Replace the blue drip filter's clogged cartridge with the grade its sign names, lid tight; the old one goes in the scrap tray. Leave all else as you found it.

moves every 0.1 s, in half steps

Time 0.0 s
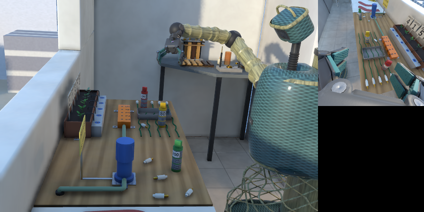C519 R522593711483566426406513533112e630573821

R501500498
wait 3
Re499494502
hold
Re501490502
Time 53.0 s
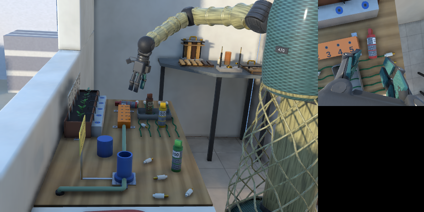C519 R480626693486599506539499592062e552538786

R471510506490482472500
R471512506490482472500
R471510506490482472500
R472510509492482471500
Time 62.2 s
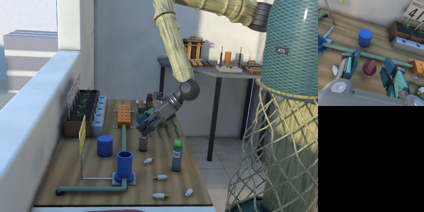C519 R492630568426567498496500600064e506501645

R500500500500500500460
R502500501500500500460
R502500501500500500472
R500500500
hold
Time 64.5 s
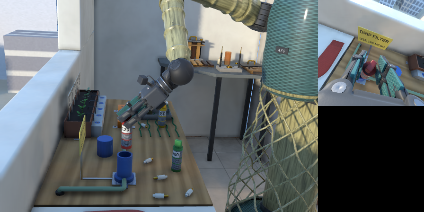C519 R478601513427567489485499599034e519494620

R491508468
hold
hold
R501500502
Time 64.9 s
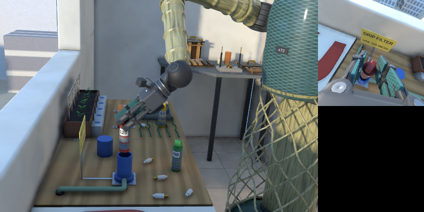C519 R477602510427567489485500599034e520496617

hold
R504506501
R506512502
R504524501
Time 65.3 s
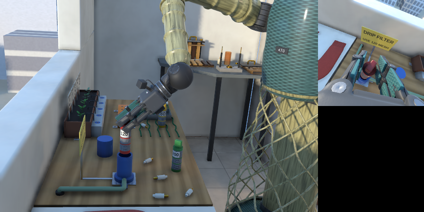C519 R478604511427567489485500599034e520496616

R502536501e497524495
R500550500e496536493
R500558500e497542489
R502562501e500542487
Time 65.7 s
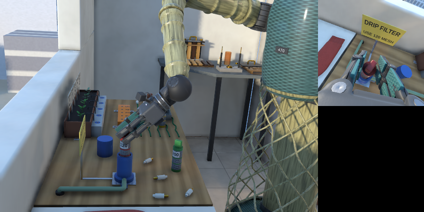C519 R478615511427567489485500599034e519503614

R502560501500498500500e500542487
R500550500
R500536500
R502518501
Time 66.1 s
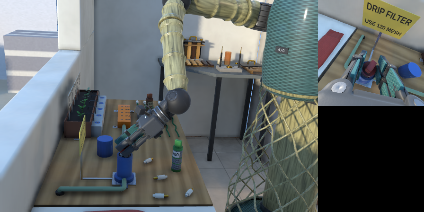C519 R478625511427567488484500599034e520511611

R502504501
hold
hold
R500502500501500498534
hold
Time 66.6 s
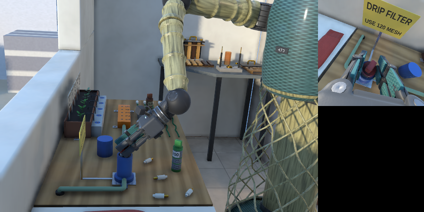C519 R478625511427567488484500599036e520511611

hold
hold
hold
hold
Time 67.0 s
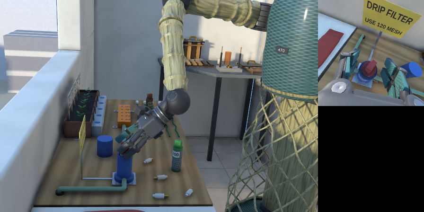C519 R478625511427567488484500599068e520511612

R500484500501500498500
R502456501501500490500e492470519
R494438513504500480500e481458544
R482440539504500472500e468460568
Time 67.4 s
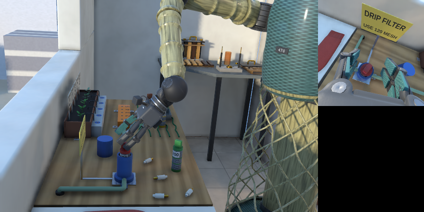C519 R477616513434574490484500599068e518506616

R469460562506500466527e460470586
R461488576506500464500e456494591
R457512581507500462500e458512592
R457526581507500462500e462526585
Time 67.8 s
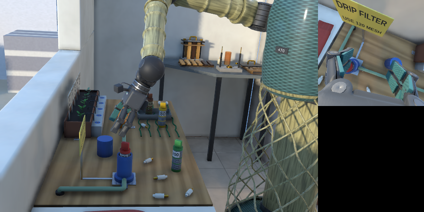C519 R469614529456589493484500599095e509503634

R460530580506502464500e467536578
R460536580506502464500e470546573
R460538580506500464500e475548564
R460542578504500464500e479552556
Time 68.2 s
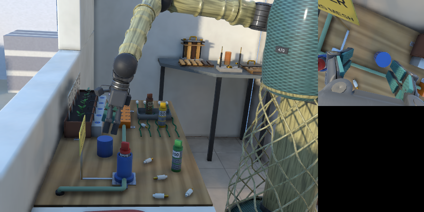C519 R461622546481598497484500599095e503512650

R466544567506500466500e486556540
R474546553505500470500e491556522
R486536533504500480500e495542509
R494518515
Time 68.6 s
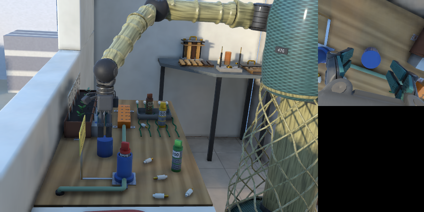C519 R456631556500600500484500599095e501522656

R499502502501500498500
hold
hold
R502522501500500500495
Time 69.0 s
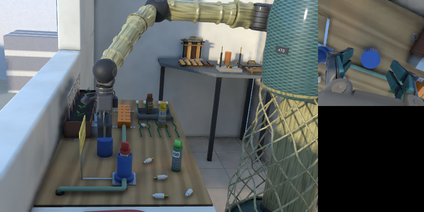C519 R456631556500600500484500599095e501523656

R504544499
R506560500
R505560497e504534487
R504554499e503536488
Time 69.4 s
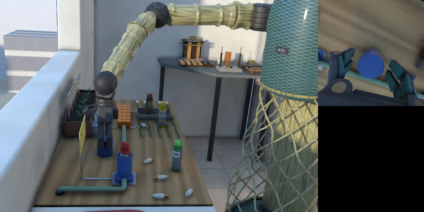C519 R457644556501600500484500599090e502529653

R504540501e502526492
R502520501e502512501
hold
hold
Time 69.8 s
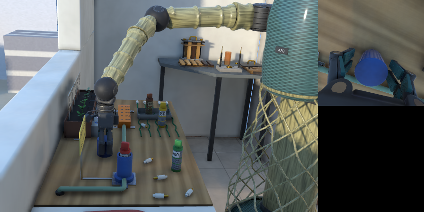C519 R457648556500600500484500599090e502533652

R500498500499500502460
R500500500500500500460
R500498500500500500460
R502498501500500500480
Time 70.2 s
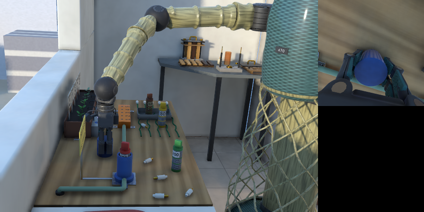C519 R457648556500600500484500599058e502533652

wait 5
R501498498
hold
hold
hold
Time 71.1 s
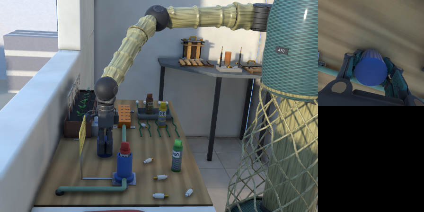C519 R457647556500600500484500599057e502533652

R501466498500492500500
R504434495500484500500
R514414475502474501500e499456502
R529416452502466501500e505462483
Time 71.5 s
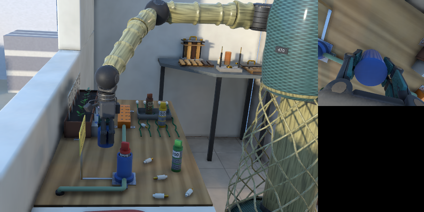C519 R459634553500600500470500595057e501526653

R537422432502462501500e510466465
R539428426500460500500e512468458
R539434424500462500500e515476450
R540434422500462500500e518478447
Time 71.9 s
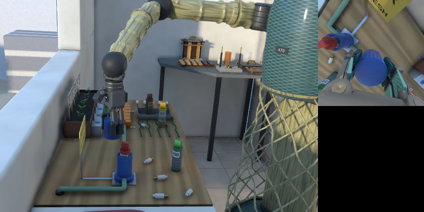C519 R467619537500600500444500583057e504520645

R543438419500462500500e521480444
R543442417500462500500e524482440
R546448416500462500500e526490433
R543458417500464500500e530494434
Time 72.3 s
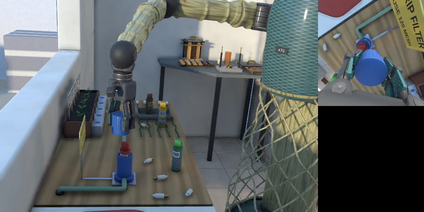C519 R476607519501600500423500564057e509516631

R534488433499468502500e525508443
R524516453499476502500
R513520477500486500500
R504508493
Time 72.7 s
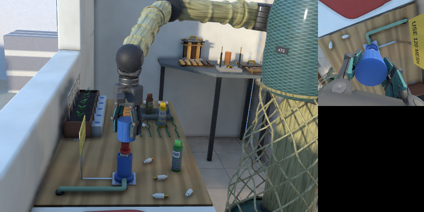C519 R480609510500600501414500551057e513519621

hold
hold
R500520500
R498544499
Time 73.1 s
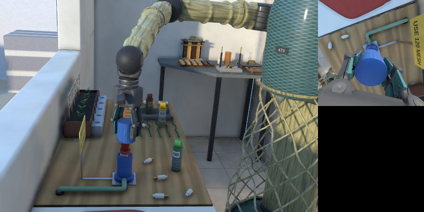C519 R480612510500600500414500551057e513520621

R500560500
R500560500
R500550500e502534494
R501534498499508502500
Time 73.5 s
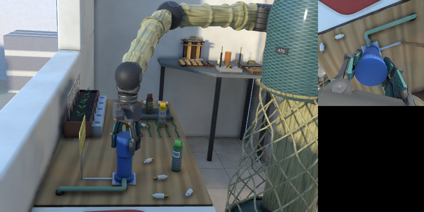C519 R480623510500600500415500552057e514527619

R502518501500544500500
R502506501498584499500e501494496
R502506501498602499500
R499506502501608498500e501494496
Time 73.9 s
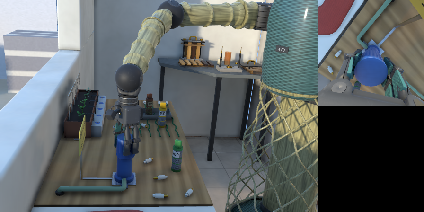C519 R480624510500600500459500591057e515526618

R499508502501608498500
R499508502501608498500e502496499
R501508502501608498500e503496497
R501508502501608498500e504492493
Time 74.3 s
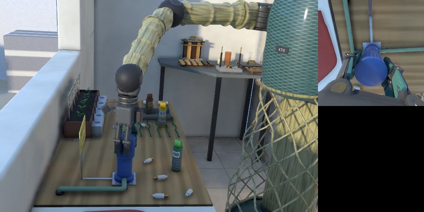C519 R480624510500600500536500593057e515524617

R502508501501608498500e506490495
R500508500500608500500e504492493
R499508502501608498500
R501510502501608498500
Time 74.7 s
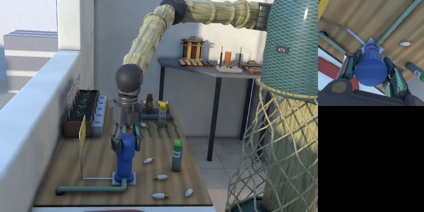C519 R480624510499600500592501540057e516521615

R501510502501608498500e507490492
R499510502501608498500e506494493
R499510504501608498500e507492492
R501510504499610498500e505490491
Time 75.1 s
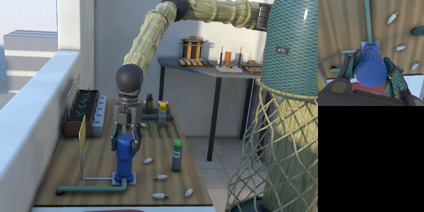C519 R480624510499600500593501463057e518518613

R501510504499608498500e505488489
R501510502501608496500e509492490
R502510501501608496500e510494488
R501510502501608498500e511488484
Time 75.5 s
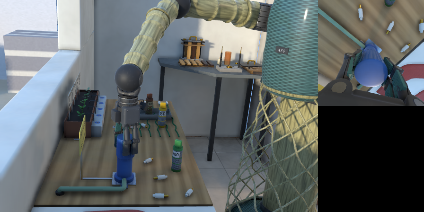C519 R480624510499600500538500407057e520515611

R499512502501606498500e512488487
R501512502499608498500e510488488
R501512502501608498500e513488485
R501512502501608498500e511492484
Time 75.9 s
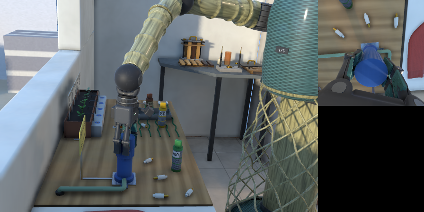C519 R480624510500600500461500408057e522511608

R502512501500608500500e513490485
R501512502498608499500e511488484
R501512502498610499500e515484484
R501514502499608498500e518486482
